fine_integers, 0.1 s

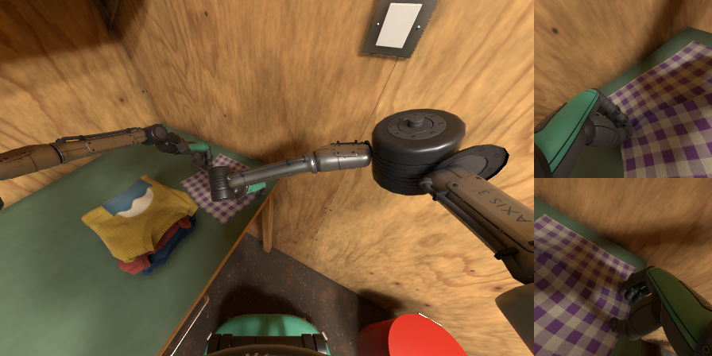R 501 67 818, 11 8 -99, 83 -56 4, 39, tips 15 19 125, 21 74 126, 4 74 125, -13 74 122, -28 77 109. L 626 226 817, -7 -11 -99, -83 56 0, 0, tips 15 -40 125, 22 -52 126, 4 -53 125, -13 -47 122, -28 -49 109. Base. Head 0 40. Camera 139 0 1292, 68 0 -74, 0 -100 0
50105,6741,81805,-27448,-14643,-2139,3944,1501,1947,12464,2142,7390,12557,373,7393,12520,-1256,7423,12201,-2791,7652,10940,62607,22643,81655,14220,-26659,976,0,1519,-4016,12519,2200,-5231,12628,411,-5281,12511,-1262,-4682,12202,-2774,-4902,10894,0,0,0,6,7014

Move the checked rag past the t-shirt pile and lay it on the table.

50177,6843,81318,-27455,-14646,-2130,3916,1454,1903,12391,2111,7350,12470,376,7454,12544,-1262,7442,12205,-2815,7588,10960,62541,22745,81256,14211,-26617,928,57,1938,-7441,10788,1888,-3175,11699,444,-4443,12135,-1261,-4763,12200,-2774,-4896,10894,2,-5,-4,15,7015
